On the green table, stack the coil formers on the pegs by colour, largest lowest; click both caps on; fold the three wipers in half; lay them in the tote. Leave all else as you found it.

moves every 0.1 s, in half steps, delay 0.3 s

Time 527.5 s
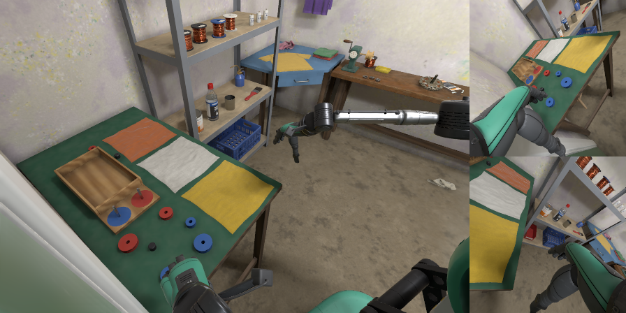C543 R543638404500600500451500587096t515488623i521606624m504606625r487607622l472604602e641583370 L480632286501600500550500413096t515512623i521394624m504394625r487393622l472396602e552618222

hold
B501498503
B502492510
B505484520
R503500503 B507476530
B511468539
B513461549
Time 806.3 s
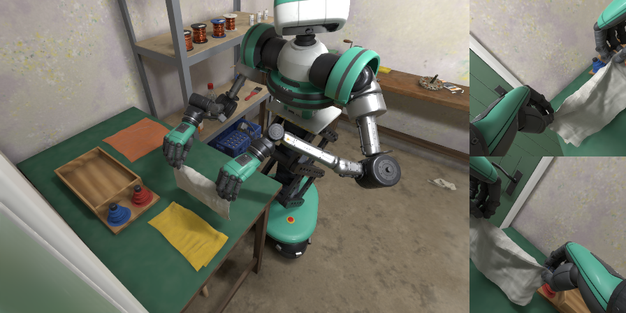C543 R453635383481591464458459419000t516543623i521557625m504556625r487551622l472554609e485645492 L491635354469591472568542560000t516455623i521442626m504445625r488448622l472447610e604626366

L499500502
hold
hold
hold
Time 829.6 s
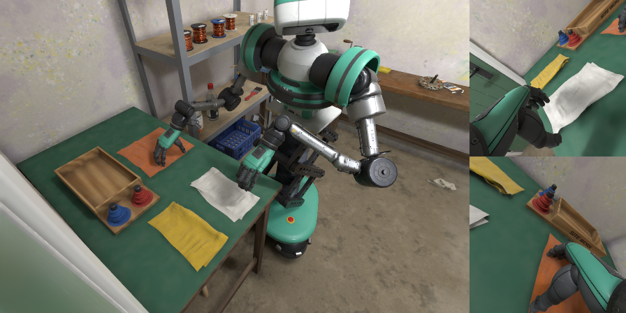C543 R430671430497600502429499430096t515488623i521598626m504606625r487607621l472603603e489650515 L511652383496600496576506565068t515495625i521412625m504412625r487412622l472410609e607634373

Ri501499500
hold
Ri501498501m501500500
hold
hold
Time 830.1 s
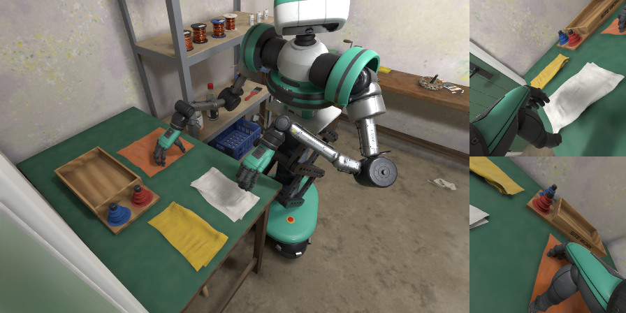C543 R430671430497600502429499430096t515488623i521598626m504607625r487607621l472603603e489650516 L511652383496600496576506565068t515495625i521412625m504412625r487412622l472410609e607634373

hold
hold
Ri501499500
hold
Ri502500500m500499500
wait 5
Rm499499500
hold
hold
Ri502500500m500499500
hold
hold
Ri502499500
hold
Ri502500500m500498500
Ri502499500
Ri502498501m500498501
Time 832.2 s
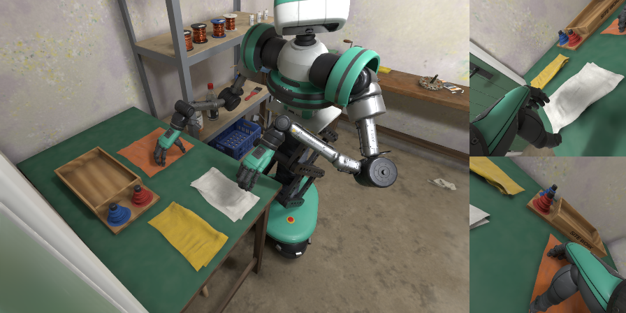C543 R430671430497600502429499429096t515488623i521598626m504607625r487607621l472603603e489650516 L510652383496600496576506565068t515495625i521412625m504412625r487412622l472410609e607634373

Rm500499501
Ri502497501
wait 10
Rm500500501
hold
hold
Rm501500500
hold
R503510500504494495500
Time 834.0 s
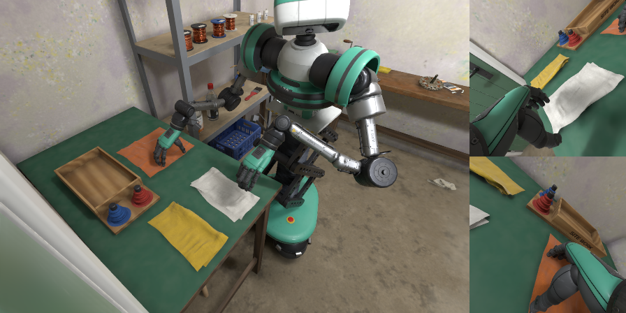C543 R430671430497600502429499429096t515488623i521597626m504606626r487607621l472603603e489650516 L511652383496600496576506565068t515495625i521412625m504412625r487412622l472410609e607634373

R503510500504492495500
R503510500503488497500
R500512500503484497500m501501499
R500510500503482497500
R503510500503484497500i502497501
R507512498498486499500
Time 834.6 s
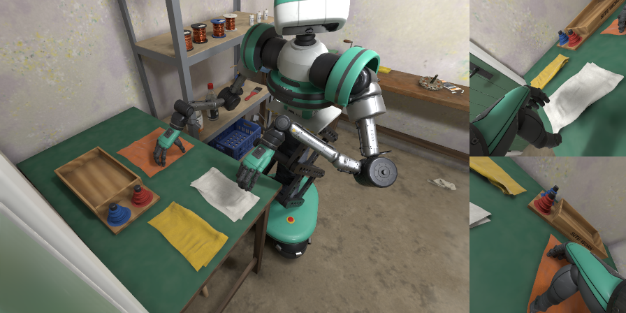C543 R430671430497600502432499427096t515488623i521597626m504606626r487607621l472603603e489649516 L510652383496600496576506565068t515495625i521412625m504412625r487412622l472410609e607634373

R512514495497490500500m499500501
R520512488i504497501
R528512482501496498500i503498500
R532512477i503499500 L498500499
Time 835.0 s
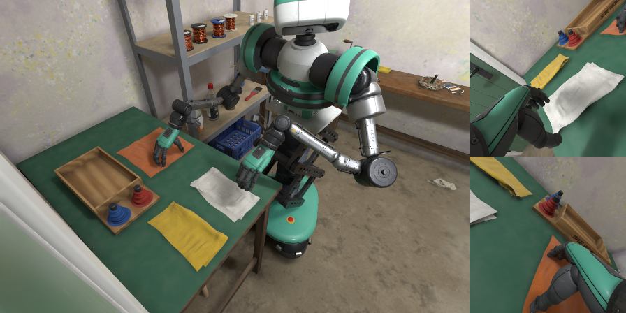C543 R429671430496600500439498421096t516487623i519597626m505607625r487607621l472603603e488648518 L510652383496600496576506565068t515495625i521412625m504412625r487412622l472410609e607634373

R535512477t505501501i503500500
R536510475t507502501
R536510475t508502501
R534510474t509502501
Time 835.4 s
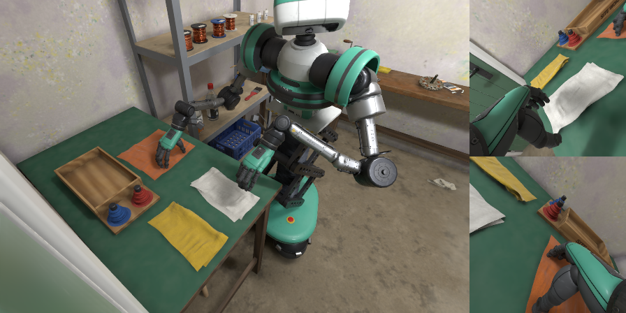C543 R433671427495600499441497419096t510487622i520596626m504607626r487607621l472603603e489649517 L510652383496600496576506565068t515495625i521412625m504412625r487412622l472410609e607634373

R533510476t509502501
R529510480t509503501
R523510485
Rt509503501
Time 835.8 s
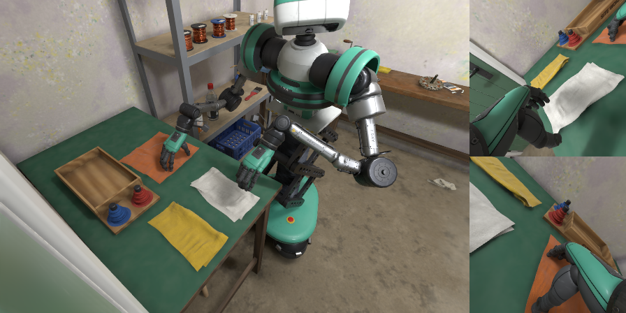C543 R438671423495600500441497419096t512487622i521597626m504607626r487607621l472603603e491650515 L510652383496600496576506565068t515495625i521412625m504412625r487412622l472410609e607634373

hold
hold
Rt507504501
hold
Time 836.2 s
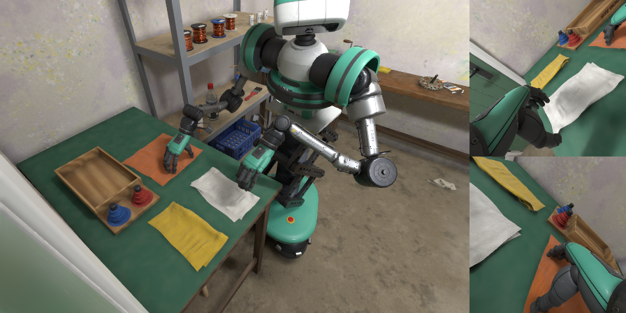C543 R442671420495600500441497419096t515487622i521597626m504607626r487607621l472603603e492651513 L510652383496600496576506565068t515495625i521412625m504412625r487412622l472410609e607634373

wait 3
Rt506503500i501498500
hold
Rt505503500
Rt503502500i501497501
Rt502502500i501496501
R505510497
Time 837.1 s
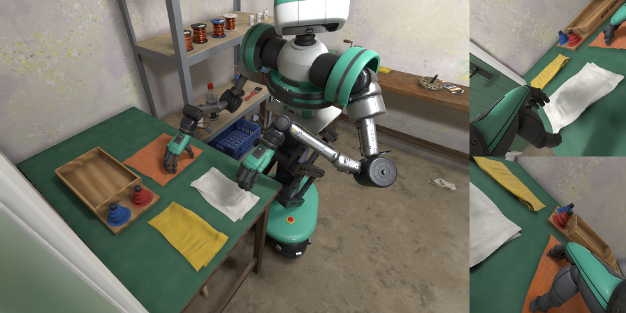C543 R442671420496600500441497419096t517489622i521598626m504607626r487607621l472603603e491651513 L510652383496600496576506565068t515495625i521412625m504412625r487412622l472410609e607634373

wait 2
Ri502496501
Rt502503501
Rt501503501i502496501
Rt499503501i502496501
Rt502502501
Rt499502501i502496501
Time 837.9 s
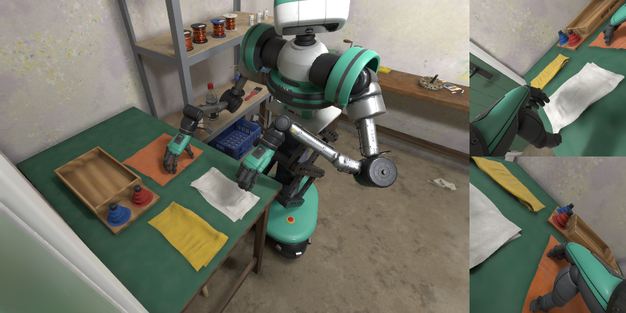C543 R442671420495600499441496419096t516489622i520597626m504607626r487607621l472603603e492651513 L510652383496600496576506565068t515495625i521412625m504412625r487412622l472410609e607634373

Rt503502501
Rt500502501
Rt500502500
Rt501502500
Ri502497501
Rt500502501
Rt503502501
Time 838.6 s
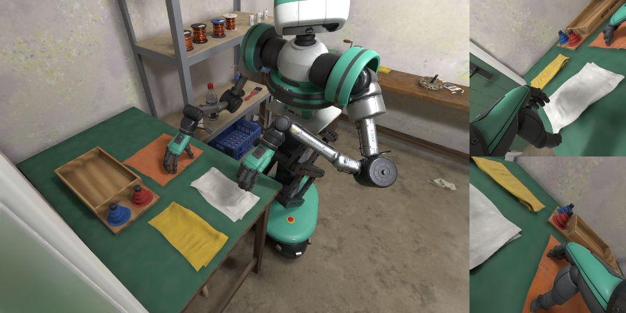C543 R442671420495600499441497419096t515490622i521596627m504607626r487607621l472603603e492651513 L510652383496600496576506565068t515495625i521412625m504412625r487412622l472410609e607634373

Rt499502500i502498500
Rt503502500i502499500
hold
Rt499502501i502499500
Rt502502501
Rt499502501
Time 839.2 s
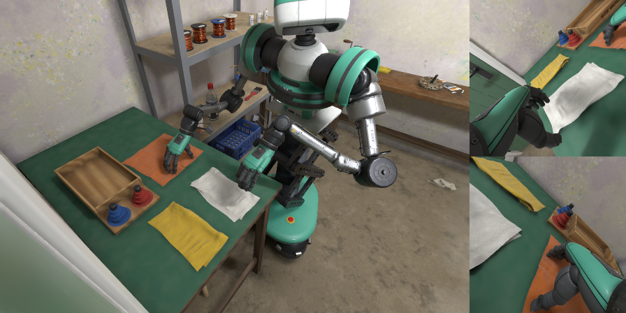C543 R442671420495600499441497419096t515490622i521596626m504607626r487607621l472603603e492651513 L510652383496600496576506565068t515495625i521412625m504412625r487412622l472410609e607634373

Rt503502501
Rt500502501i501498501
Rt503502501
hold
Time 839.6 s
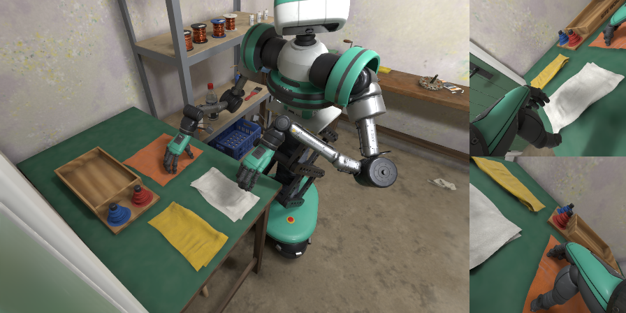C543 R442671420495600499441497419096t515490622i521597626m504607626r487607621l472603603e492651513 L510652383496600496576506565068t515495625i521412625m504412625r487412622l472410609e607634373

Rt501502500
Rt502502500
Rt501502500i502499500
Rt500502501i502500500
Rt503502501
Rt499502501
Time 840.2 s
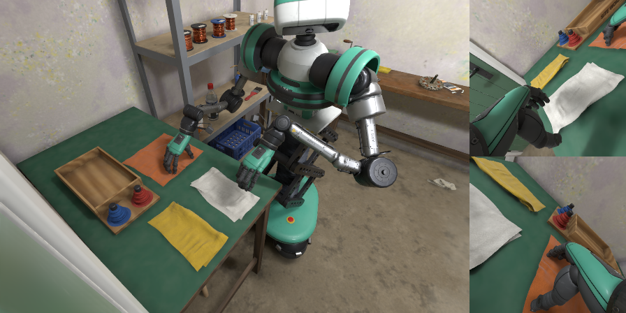C543 R442671420495600499441497419096t515490622i521596627m504607626r487607621l472603603e492651513 L510652383496600496576506565068t515495625i521412625m504412625r487412622l472410609e607634373

Rt503502500
R507510498i502500500
R509510495t500502500
R517510488501500498500t503501501i502500500
R525510482501502498500t500502501i502500500
R532510480501504498500t505501501
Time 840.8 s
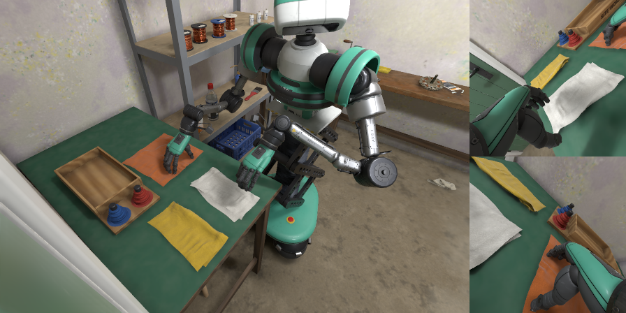C543 R442671420495600499441497419096t515490622i521597626m504607626r487607621l472603603e492651513 L510652383496600496576506565068t515495625i521412625m504412625r487412622l472410609e607634373

R533510478t504502500
R533508478498502499500t508502501
R533508478498504499500t504502501i502498501m501499500
R533508478t507502501
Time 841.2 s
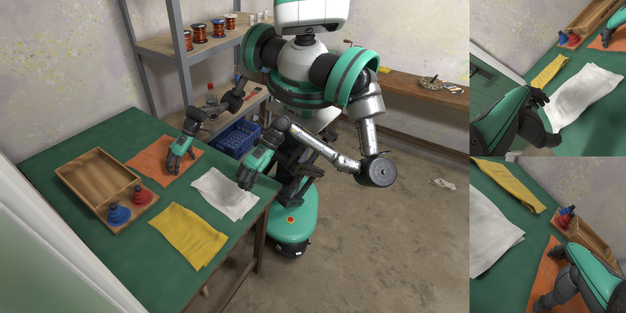C543 R445671418495600500440497420096t510490622i520598626m503607626r487607621l472603603e493652511 L510652383496600496576506565068t515495625i521412625m504412625r487412622l472410609e607634373

R532510477501504498500
R529508480t505502501
R527508483t508502501
R519510487498502499500t504502501
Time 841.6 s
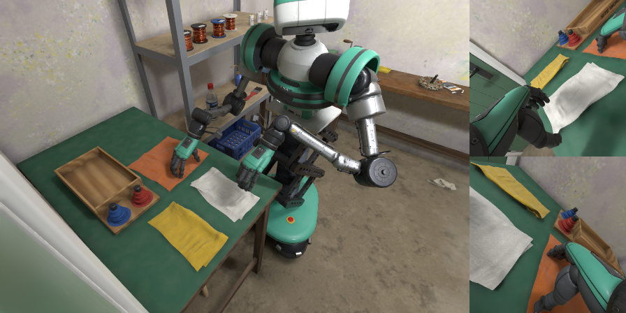C543 R451671414495600499438496422096t509490622i521598626m504606625r487607621l472603603e496653508 L510652383496600496576506565068t515495625i521412625m504412625r487412622l472410609e607634373

Rt508501501i502499500
Rt505502501i502500500
R507510498501500498500t510502501
Rt506502501
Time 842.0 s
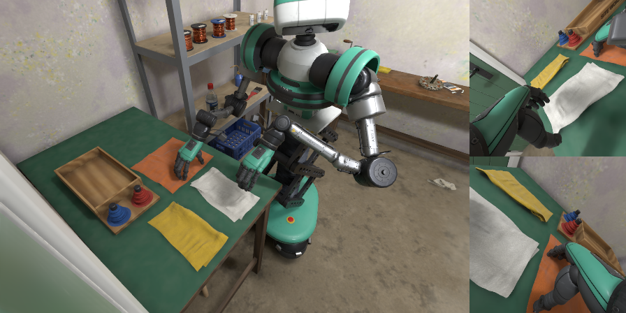C543 R455671411495600499436496423096t510490622i521598626m504606625r487607621l472603603e497653506 L510652383496600496576506565068t515495625i521412625m504412625r487412622l472410609e607634373

Rt510502501
Rt506502501
Rt509501501i502500500
Rt506502501
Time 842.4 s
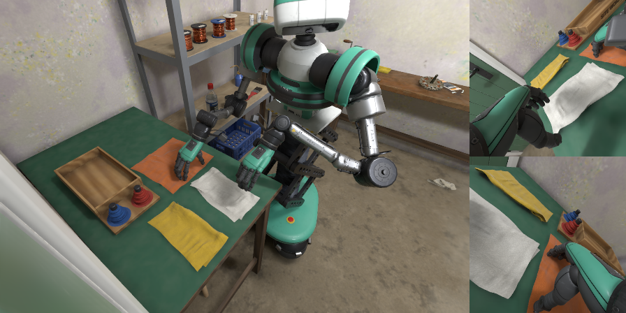C543 R455671411495600500436497423096t509490622i521599626m504607625r487607621l472603603e497654505 L510652383496600496576506565068t515495625i521412625m504412625r487412622l472410609e607634373

Rt509501501i501500500
Rt506502500
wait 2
R504508498t504502501
hold
Rt508501501
Rt509501501
Rt508501501
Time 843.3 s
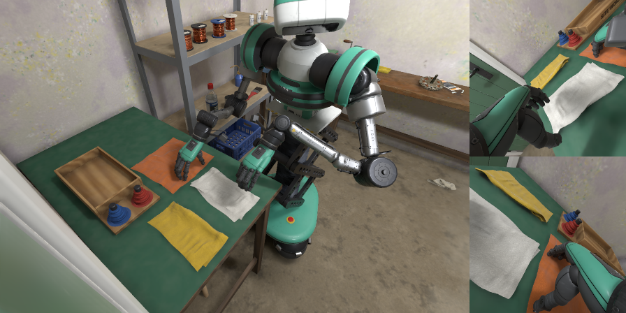C543 R455671410495600500436497423096t510491622i521599626m504607625r487607621l472603603e498654506 L510652383496600496576506565068t515495625i521412625m504412625r487412622l472410609e607634373

Rt505502501
hold
Rt508501500
Rt505501500
Rt508501501i501499500
Rt504502501
Rt507501501
Rt505502500
Rt507501501i501498501
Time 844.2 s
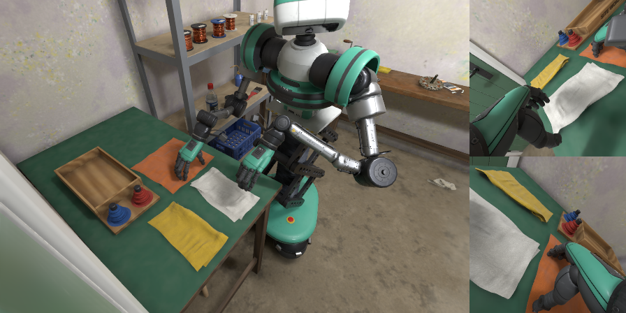C543 R455671410495600500436497423096t512490622i521599626m504606625r487607621l472603603e497654505 L510652383496600496576506565068t515495625i521412625m504412625r487412622l472410609e607634373

Rt504502501
Rt507501501
Rt505501500i501498500
Rt507501500
Rt506502500
Rt504502501
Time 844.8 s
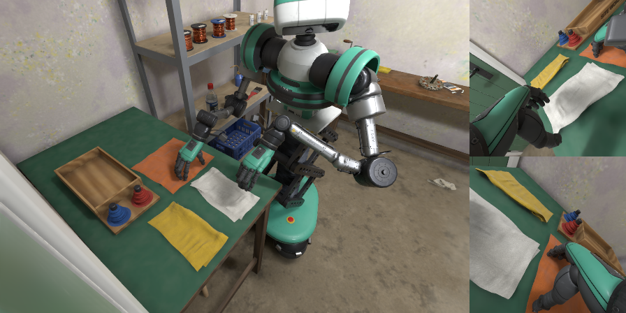C543 R455671410496600500436497423096t512490623i521598626m504606625r487607621l472603603e497653505 L510652383496600496576506565068t515495625i521412625m504412625r487412622l472410609e607634373

Rt506502501
Rt503502501i501497501
Rt507501501
Rt504502500i501496501
Rt505502500
hold
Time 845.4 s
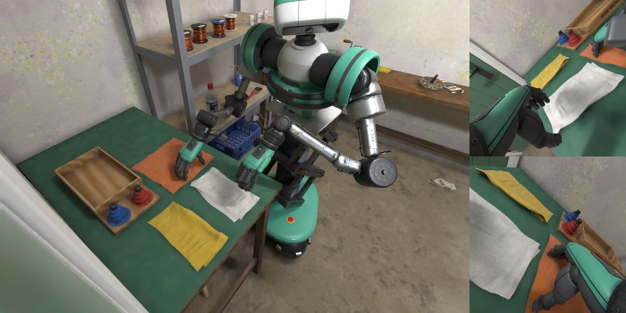C543 R455671410496600500436497423096t512490622i521598626m504606625r487607621l472603603e497654505 L510652383496600496576506565068t515495625i521412625m504412625r487412622l472410609e607634373

Rt503502501
Rt506501501i500496501
hold
Rt503502501i500495501
Rt506502501
Rt504502501
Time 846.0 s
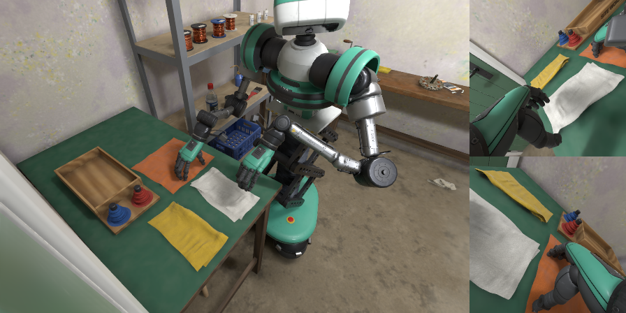C543 R455671410495600500436497423096t512490622i521598626m504606625r487607621l472603603e498654505 L510652383496600496576506565068t515495625i521412625m504412625r487412622l472410609e607634373

Rt507502501i501496501
Rt505502500
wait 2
Rt506502501
hold
Rt505502501
hold
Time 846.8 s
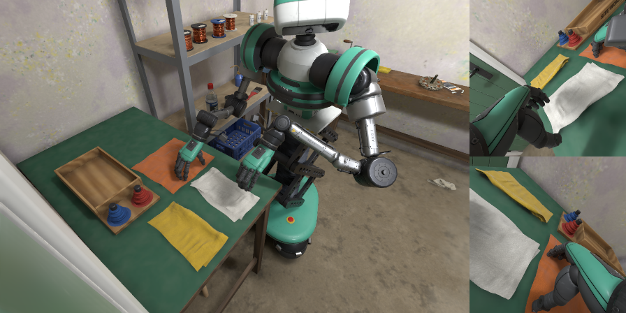C543 R455671410495600499436496423096t513490622i521598626m504606625r487607621l472603603e498654505 L510652383496600496576506565068t515495625i521412625m504412625r487412622l472410609e607634373

Rt503502501
Rt506501501i501497501
Rt503502501
Rt504502500
Rt506501500i501498500
Rt504502500
Ri500499500
Rt503502501
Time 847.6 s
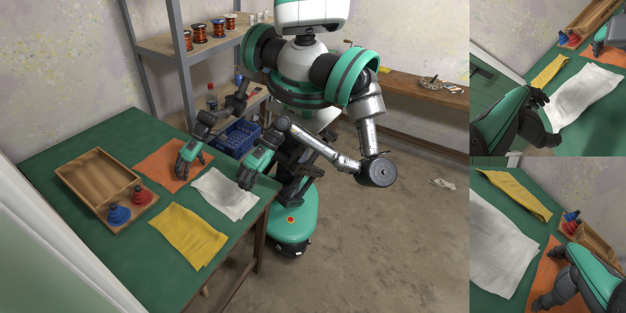C543 R455671410495600500436497423096t513490622i521598627m504606625r487607621l472603603e497654505 L510652383496600496576506565068t515495625i521412625m504412625r487412622l472410609e607634373

Rt505501501
Rt502502501
Rt503501500
Rt506501500
Rt503501501
Rt506501501
hold
Rt504501500i501498500
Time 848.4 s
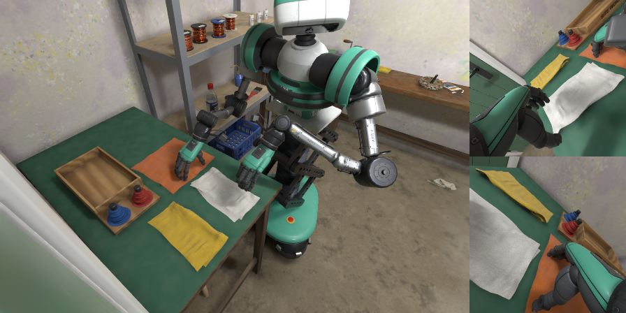C543 R455671410495600500436497423096t513490622i520598626m504606625r487607621l472603603e498654505 L510652383496600496576506565068t515495625i521412625m504412625r487412622l472410609e607634373

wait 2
Rt506501501i501497501
Rt503502501
R503502500t506501500i501496501 L492500504
R502490501500500497500t504505503i501496502m500499500r500498500l500499501 L478502508501500498500
R495476503500498497500t502509503i500493501m500494500r500492500l500494503 L462504515503500497500
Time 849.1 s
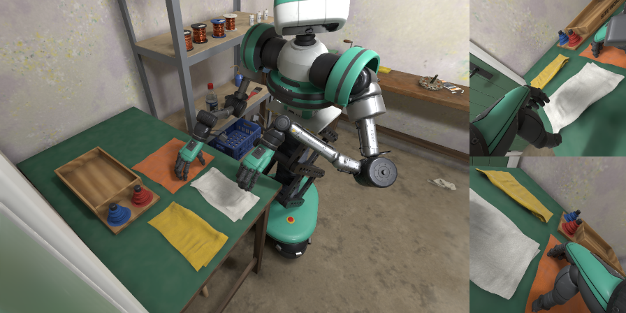C543 R455671410496600500436497423096t513490623i521598626m504606625r487607621l472603603e497654505 L510652383496600496576506565068t515495625i521412625m504412625r487412622l472410609e607634373

R484466507500496497500t499513501i500492499m500488500r500487500l500491504 L448506522e438512506
R472472515500496497500i500495498m500488500r500487500 L441508527503500500500
R458484522498494499500t499505499i500502499m500489500r500494500l500494503 L440510526501500498500
R451492527500494500500t500509500i500497500m500496500r500495500 L440512526
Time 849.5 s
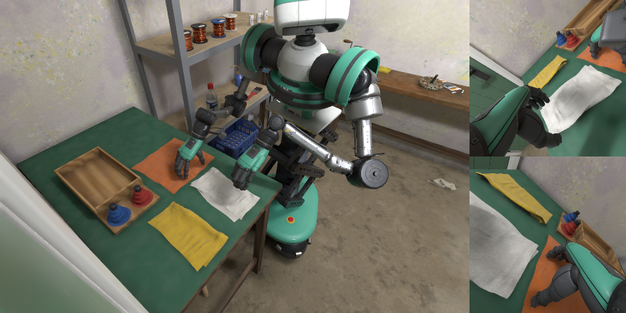C543 R455668411497600500437498423085t516497625i521592627m504602625r487601621l472599605e497653505 L505653385497600497576504565068t515495625i521412625m504412625r487412622l472410609e602636373

R449496530500494500500t500501500i500501500r500499500 L440512526
R449496530501494498500t500503500m500499500r500497500 L441512527502500501500
R452496530500492497500t500497500i500500499m500498500 L441510527
R450496529498492499500 L440510526500500500500
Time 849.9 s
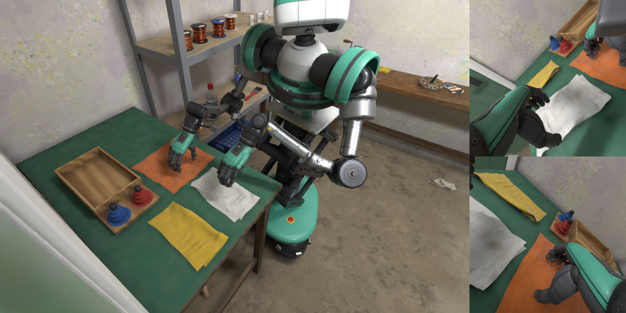C543 R447665415498600500440499420066t515508625i521588626m504590625r487591621l472592608e492652506 L493655391498600498576502565068t515495625i521412625m504412625r487412622l472410609e588638376

R450496529500494500500i500499500 L440512526501498498500
R450496529500494500500 L440510526
R450496529500494500500 L441510527e448490522
R452496530500494500500 L441510527
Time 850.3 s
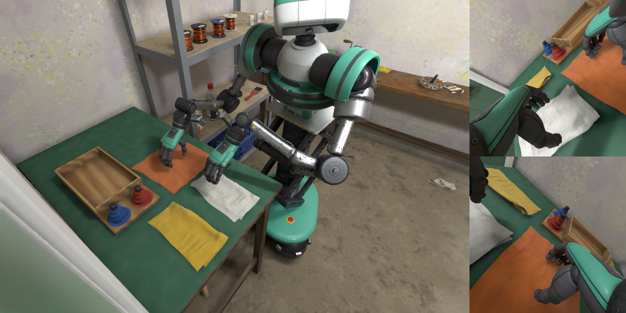C543 R436664421499600499444499417067t515506625i521588625m504589625r487589621l472591609e488649510 L481657396499600499576502565068t515495625i521412625m504412625r487412622l472410609e576639381

R452496530500494500500 L440512526
R450496529501492498500 L440512526500500500500
R450496529501492498500 L441510527
R458496525500494500500 L450508523
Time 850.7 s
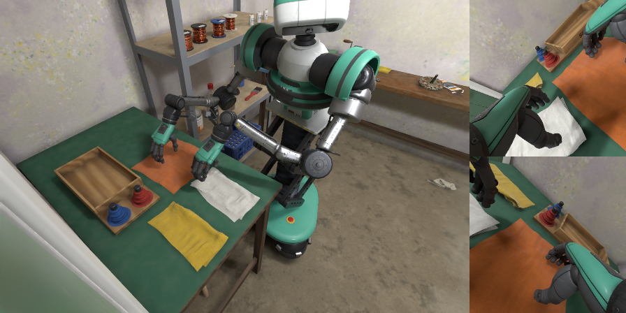C543 R426664427499600500448499415068t515506625i521588625m504589625r487589621l472591609e484647513 L468659402499600500575501566068t515495625i521412625m504412625r487412622l472410609e565637386

R469498519 L462508518502500501500
R481498510500498500500 L478504508
L492500504
hold
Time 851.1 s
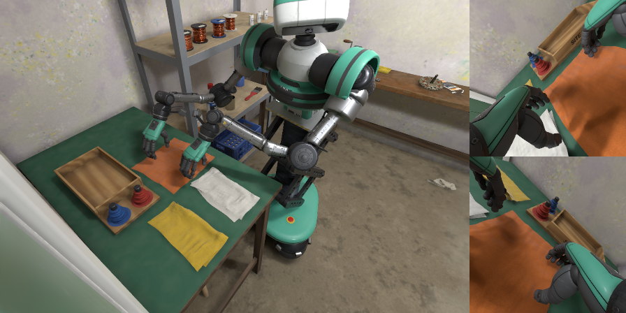C543 R417663433500600500452500412068t515506625i521588626m504589625r487589621l472591609e479643515 L457662407500600500575500566068t515495625i521412625m504412625r487412622l472410609e555635393

hold
hold
R495504506 L496508505
R490512512 L492516509498498499500
R485520518 L486526517e486490504
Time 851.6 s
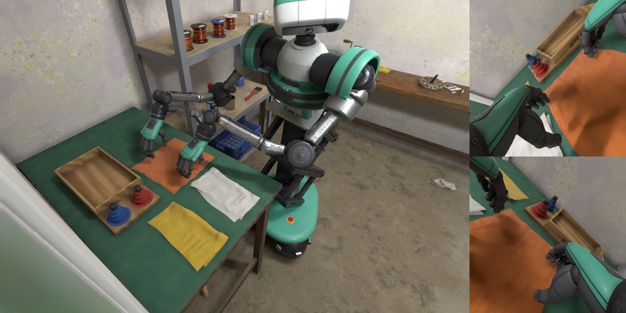C543 R415663434500600500452500412068t515506625i521588626m504589625r487589621l472591609e478642515 L455662408500600500575500566068t515495625i521412625m504412625r487412622l472410609e553634395

R483528520 L483530517e484482497
R487528515 L487530513e487484494
R494522508 L492524506e493492496
R499512502 L499514502e497496497
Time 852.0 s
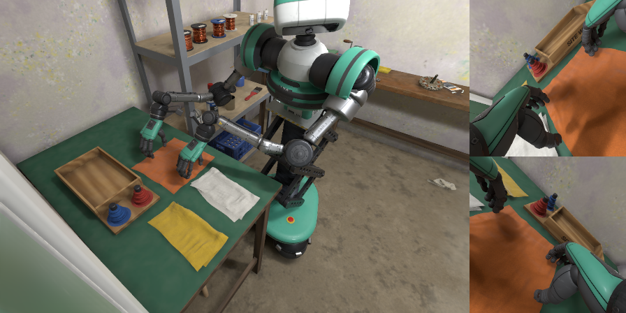C543 R414665436500600500452500412068t515506625i521588626m504589625r487589621l472591609e478642516 L454665410500600500575500566068t515495625i521412625m504412625r487412622l472410609e551634396

hold
hold
hold
L500500500
